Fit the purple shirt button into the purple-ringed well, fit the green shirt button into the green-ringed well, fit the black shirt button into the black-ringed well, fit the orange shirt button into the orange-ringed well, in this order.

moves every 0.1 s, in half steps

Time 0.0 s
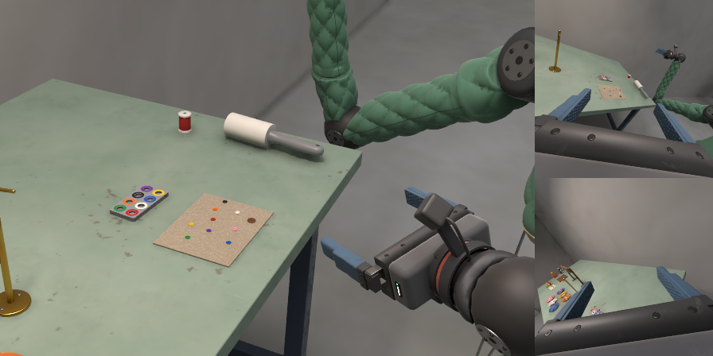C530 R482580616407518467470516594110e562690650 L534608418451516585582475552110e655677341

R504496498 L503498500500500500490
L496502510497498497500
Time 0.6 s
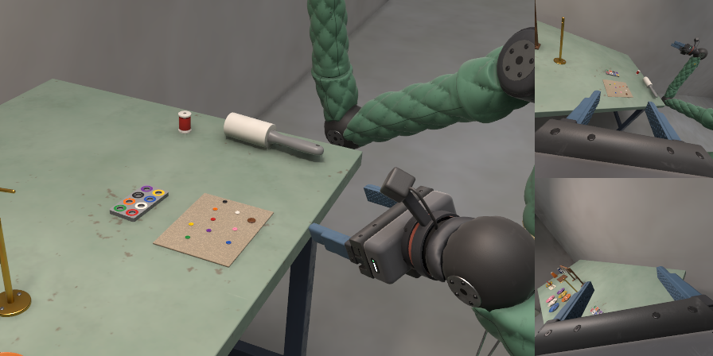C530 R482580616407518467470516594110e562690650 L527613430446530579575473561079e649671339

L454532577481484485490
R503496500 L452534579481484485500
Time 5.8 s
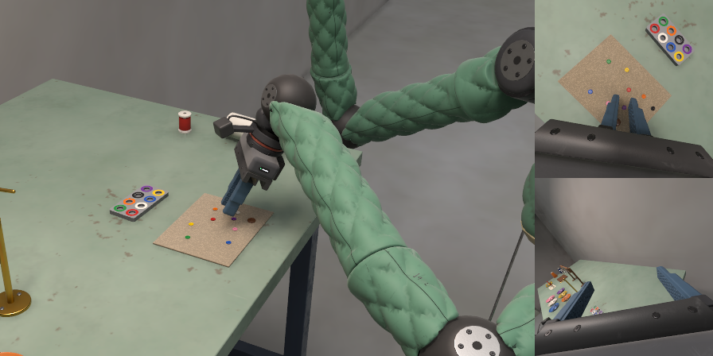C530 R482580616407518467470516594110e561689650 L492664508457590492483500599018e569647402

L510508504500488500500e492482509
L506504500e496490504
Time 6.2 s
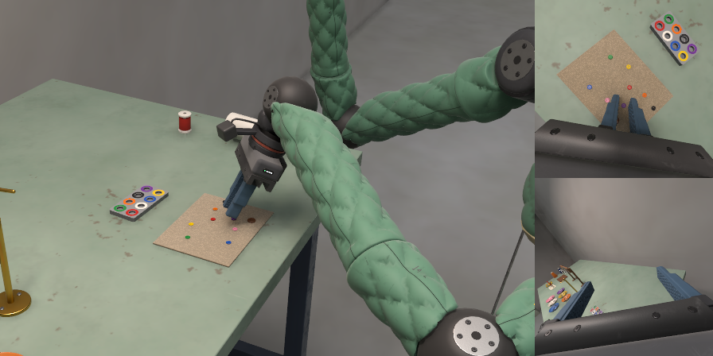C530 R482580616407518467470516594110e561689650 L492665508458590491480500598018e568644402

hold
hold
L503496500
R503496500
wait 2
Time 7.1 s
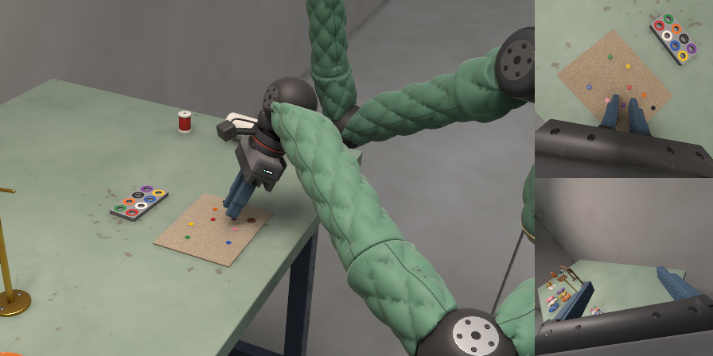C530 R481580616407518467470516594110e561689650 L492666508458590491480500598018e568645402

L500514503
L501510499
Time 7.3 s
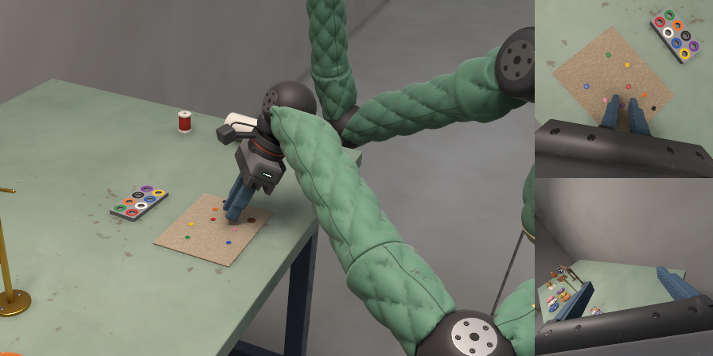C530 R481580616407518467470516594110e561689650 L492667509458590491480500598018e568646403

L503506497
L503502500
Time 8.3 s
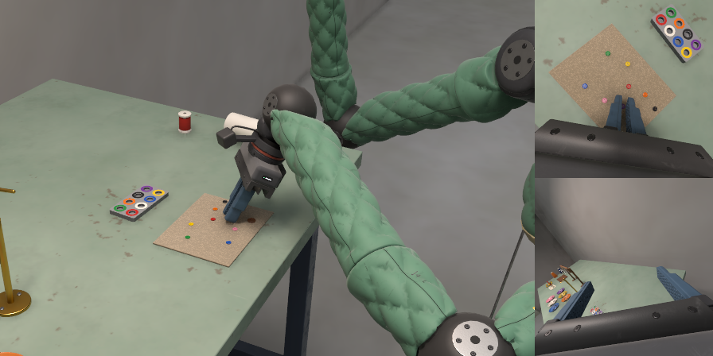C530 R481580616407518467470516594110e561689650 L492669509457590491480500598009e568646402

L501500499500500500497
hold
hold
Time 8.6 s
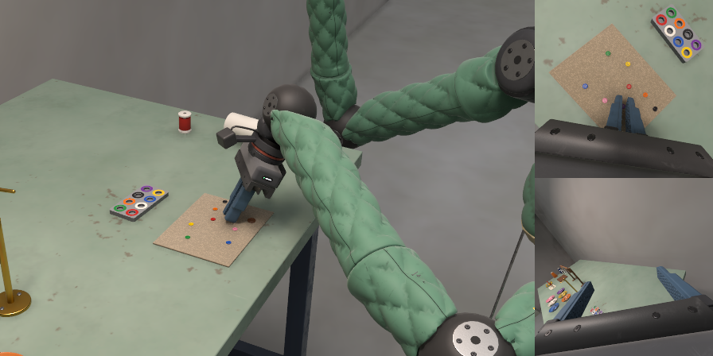C530 R481580616407518467470516594110e561689650 L492669509457590491480500598008e568646402

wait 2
L499488501
L492478506500504500500
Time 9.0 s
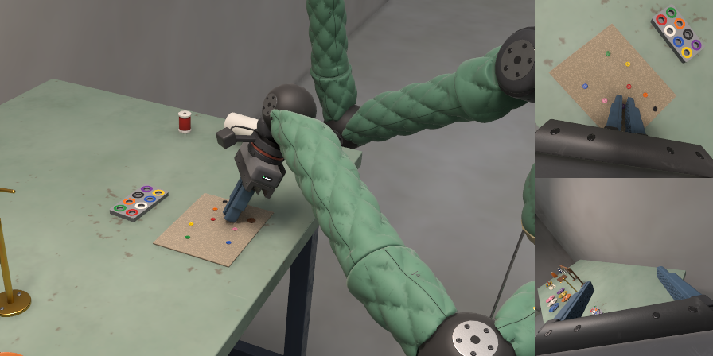C530 R481580616407518467470516594110e561689650 L492668509458590491480500598008e568646403

L475468515500508503500
L455466524500510503500
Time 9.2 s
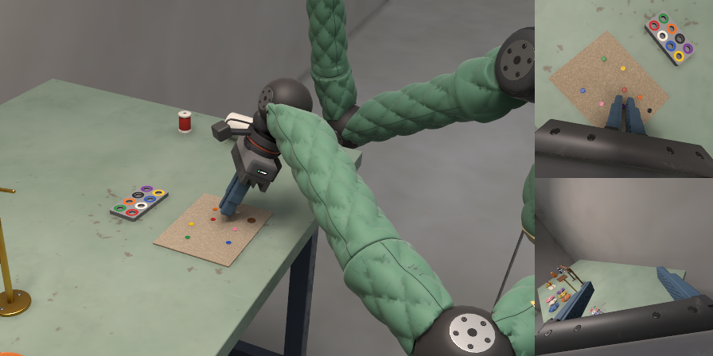C530 R481580616407518467470516594110e561689650 L489666510457590492483500598008e567644404

L439470535500512503500
L429478540500514503500
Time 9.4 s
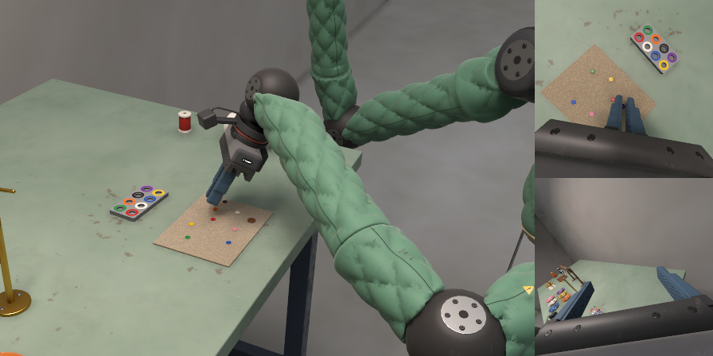C530 R481580616407518467470516594110e561689650 L482663514456590494487500599008e564641409

L422484544502514504500
L422490541500512506500
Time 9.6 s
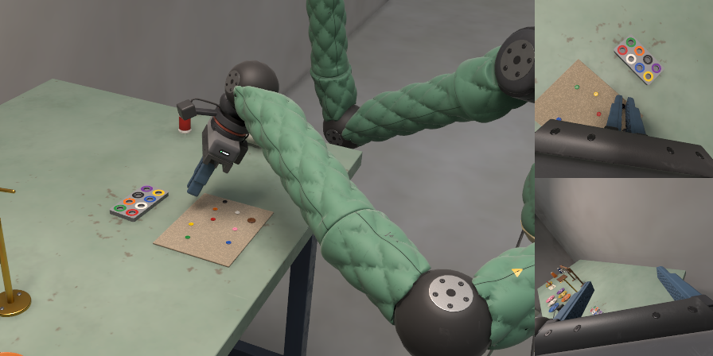C530 R481580616407518467470516594110e561689650 L473661519455589497492500600008e562638415

L420496543500514506500
L423502543502514504500
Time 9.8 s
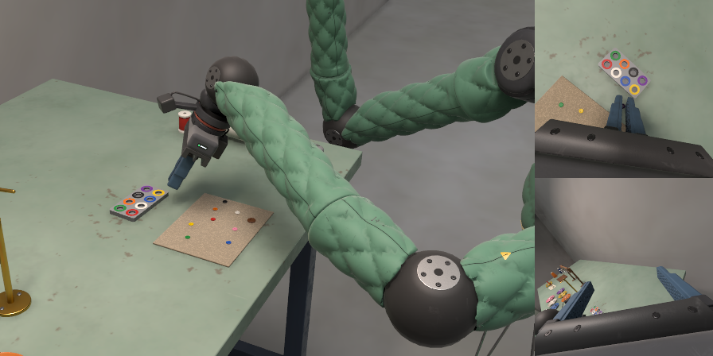C530 R481580616407518467470516594110e561689650 L464661523454589499497500600008e559636421

L434508537502514504500
L448512528500512506500
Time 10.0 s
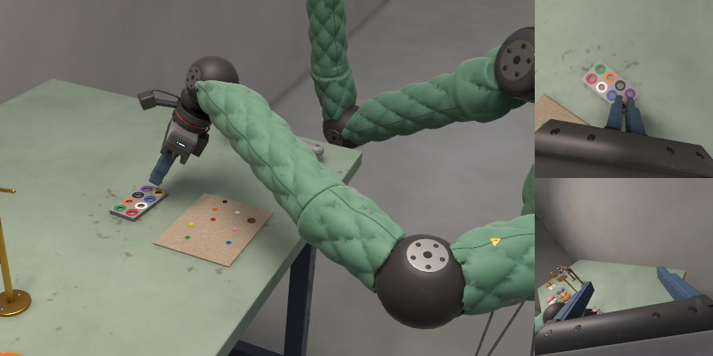C530 R481580616407518467470516594110e561689650 L456663528453588501503500600008e558635428

L469514515500508506500
L486514509500506503500
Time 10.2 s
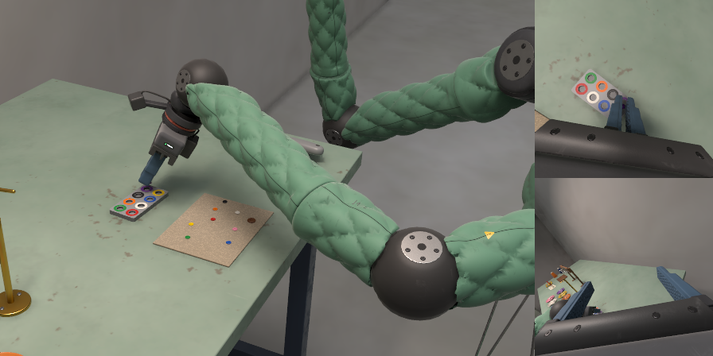C530 R481580616407518467470516594110e561689650 L452664530452588503506500600008e557635430

L496512502
L500508500
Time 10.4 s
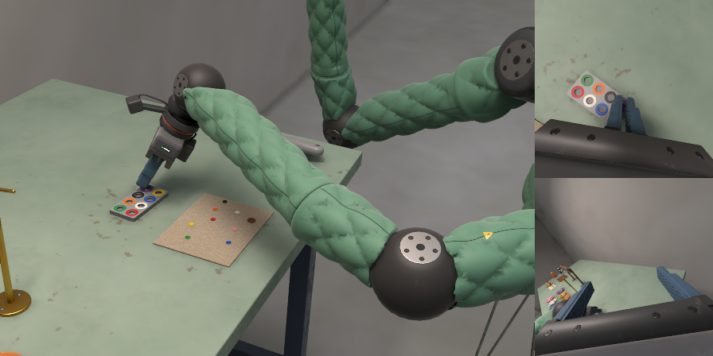C530 R482580616407518467470516594110e561689650 L452666530452588503507500600008e557636431

L503504500
L503500500
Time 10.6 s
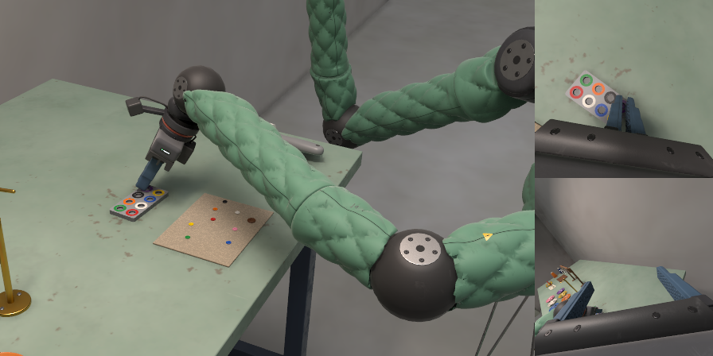C530 R481580616407518467470516594110e561689650 L451667530452588503507500600008e557637431

hold
hold
L503496500500500500510
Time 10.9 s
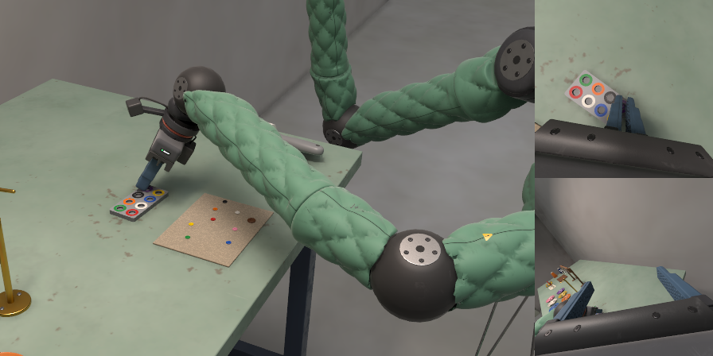C530 R481580616407518467470516594110e561689650 L451667530452587503507500600008e557637431

hold
hold
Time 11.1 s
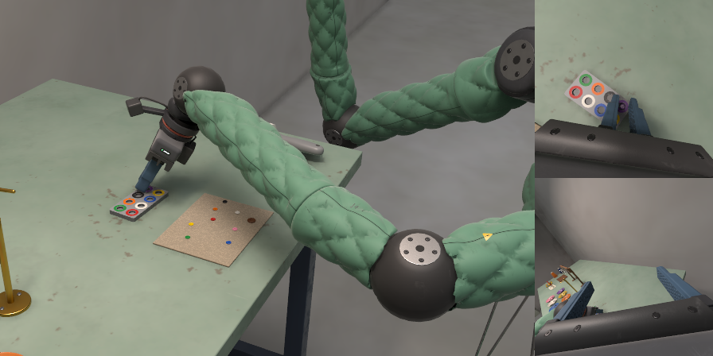C530 R481580616407518467470516594110e561689650 L451667530452588503507500600018e557637431

hold
hold
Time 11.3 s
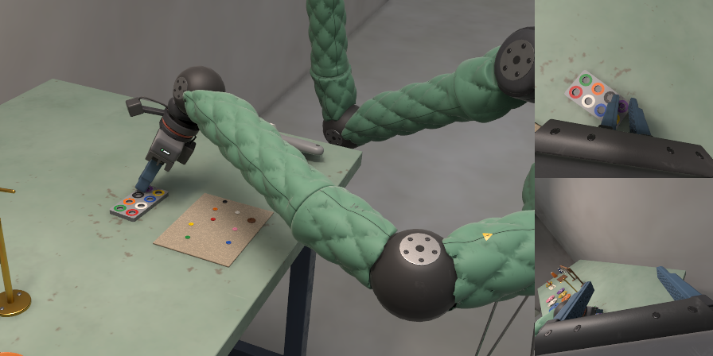C530 R481580616407518467470516594110e561689650 L451667530452588503507500600018e557637431

hold
hold
hold
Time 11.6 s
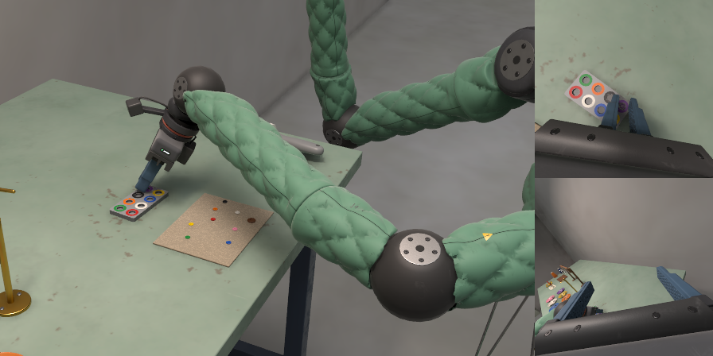C530 R481580616407518467470516594110e561689650 L451667530452588503507500600018e557637431

L507484493
L512472484500502500500
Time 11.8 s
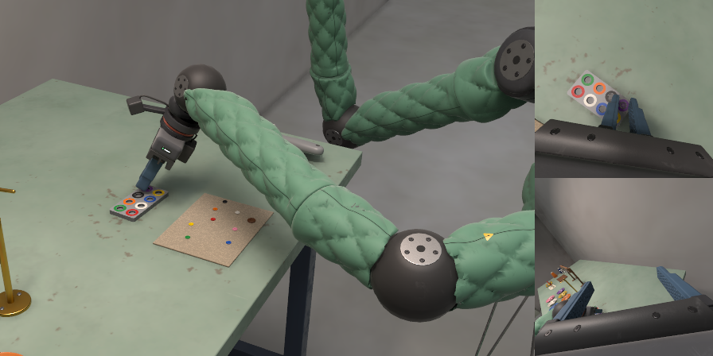C530 R481580616407518467470516594110e561689650 L452665530452588503507500600018e557636430

L522466466500504500500
L534468444501506499500
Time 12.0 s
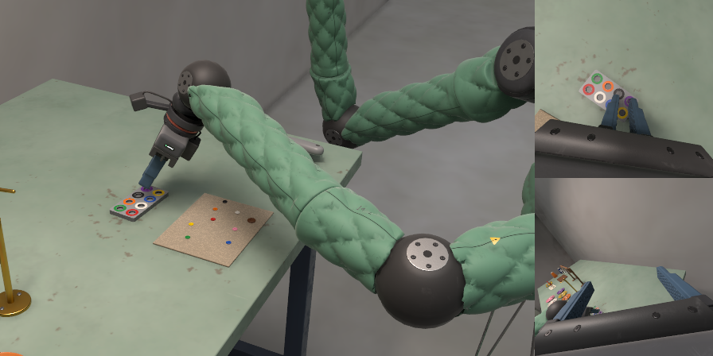C530 R481580616407518467470516594110e561689650 L455662525452588504509500600018e558635426

L546476425500506497500
L553484413500506497500e527518420
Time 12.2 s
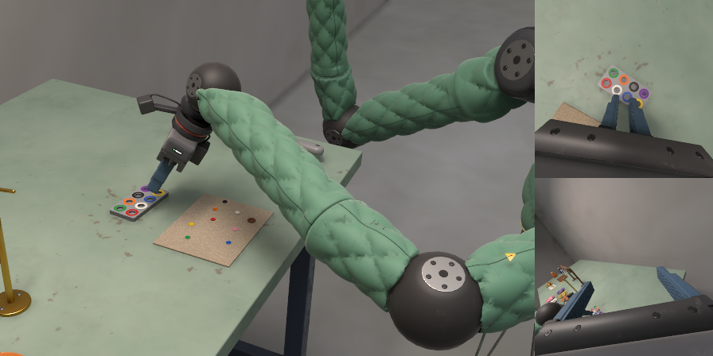C530 R482580616407518467470516594110e561689650 L460660516453588505511500599018e560635417

R504496498 L557494405500506497500
L557506408500506497500
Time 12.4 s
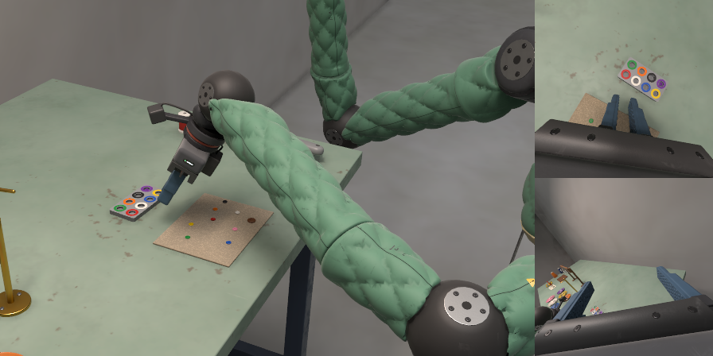C530 R482580616407518467470516594110e561689650 L466660506453588506514500599018e565637406

L551514421500506497500
L538518440500506497500
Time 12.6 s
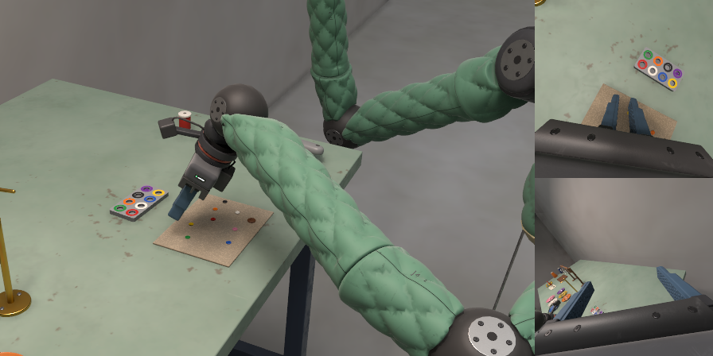C530 R482579616407518467470516594110e562689650 L471662498454589508516500599018e569640397

R501498501 L525520460
L515518478
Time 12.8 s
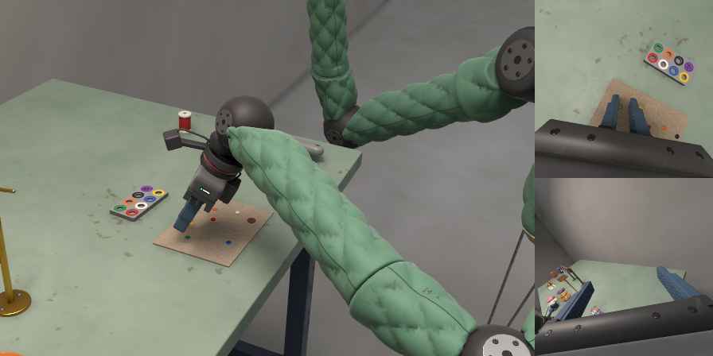C530 R482580616407518467470516594110e562689650 L473665495455589508517500599018e572641392

L508510494
L504500498500502500500
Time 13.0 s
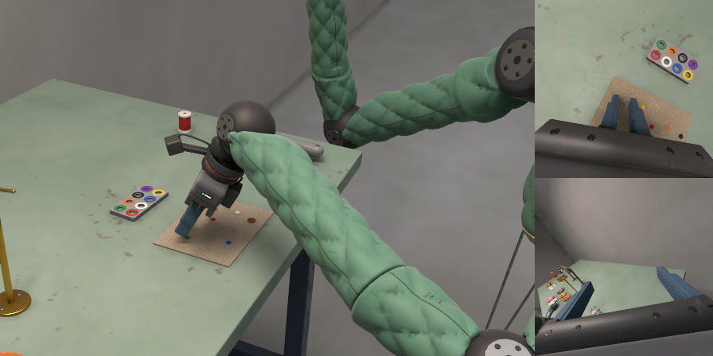C530 R481580616407518467470516594110e562689650 L474666494455589508517500599018e573642391

hold
L503496497500500500500
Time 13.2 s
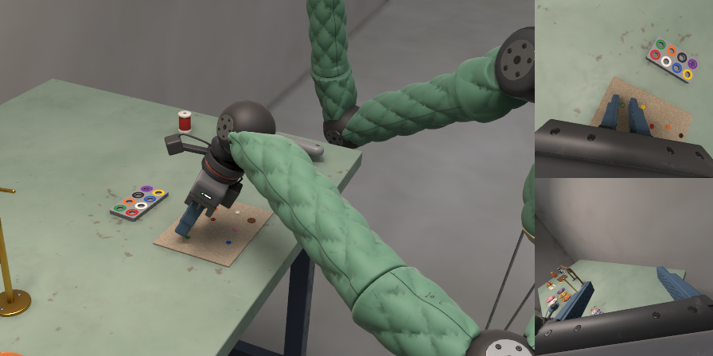C530 R482580616407518467470516594110e562689650 L474666494455589508518500598018e573642391

hold
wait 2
R503496497
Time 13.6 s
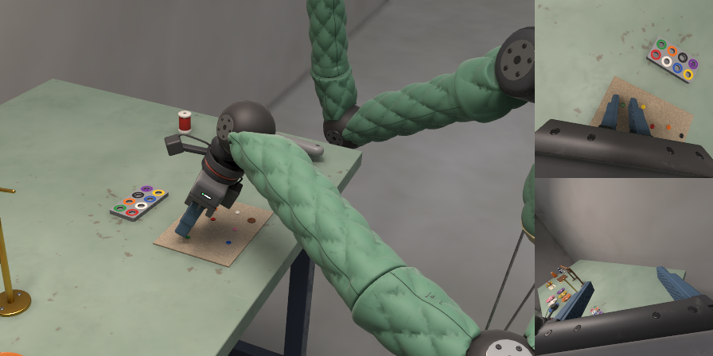C530 R482580616407518467470516594110e562689650 L474666494455589508517500598018e573642391

hold
hold
hold
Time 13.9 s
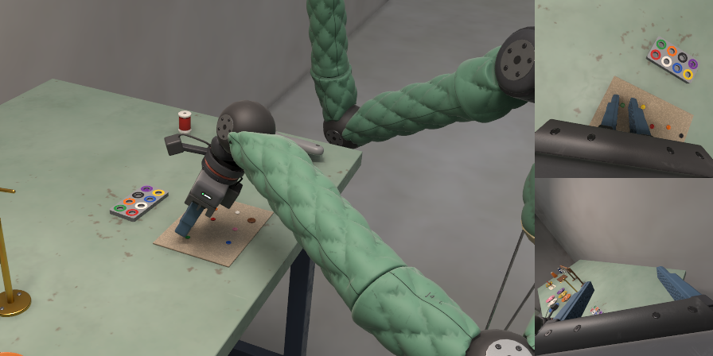C530 R482580616407518467470516594110e562689650 L474666494455589508517500598018e573642391

L503504500
R503496500 L501512501
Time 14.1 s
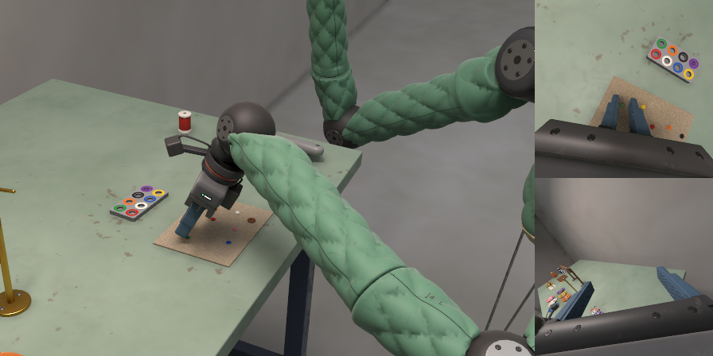C530 R482580616407518467470516594110e562689650 L474667494455589508517500598018e573643391

L501512501
L503508500
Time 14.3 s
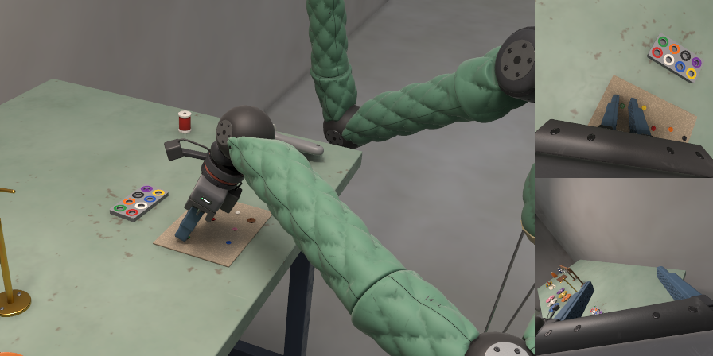C530 R481580616407518467470516594110e562689650 L474668495455589508517500598018e573644391

L503506500
hold
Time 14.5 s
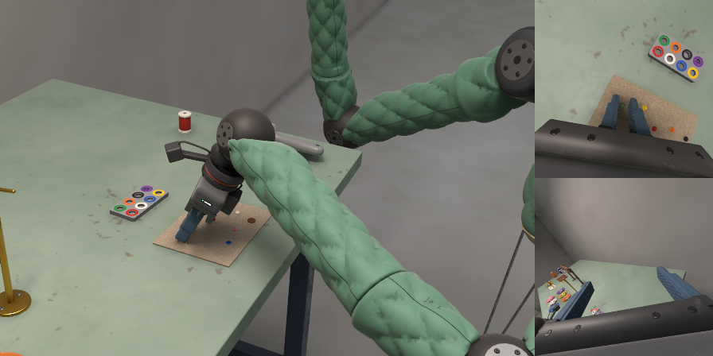C530 R481580616407518467470516594110e562689650 L474669495455589508517500598018e573644391

L501500499500500500497
hold
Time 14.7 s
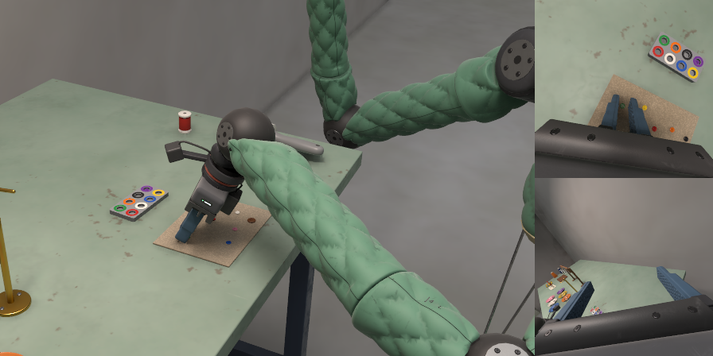C530 R482580616407518467470516594110e562689650 L474669495455589508517500598017e573644391

L501500499500500500496
hold
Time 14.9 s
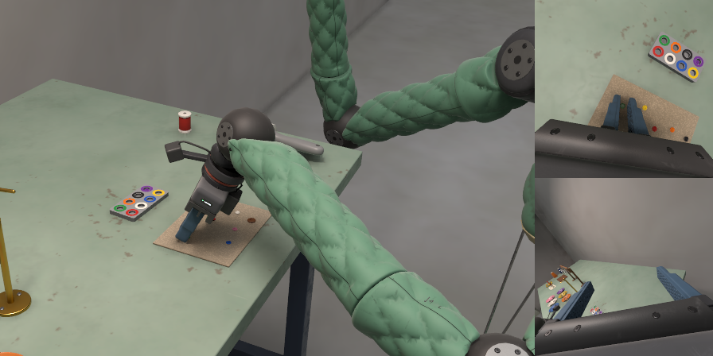C530 R482580616407518467470516594110e562689650 L474669495455589508517500598014e573644391

L503500500500500500497
hold
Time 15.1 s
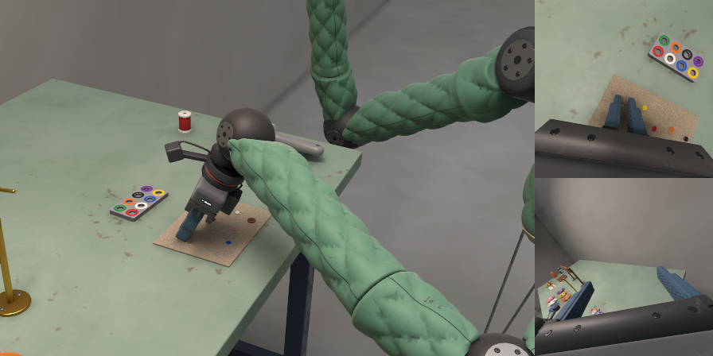C530 R481580616407518467470516594110e562689650 L474669495455589508517500598012e573644391

L501500499500500500497
hold
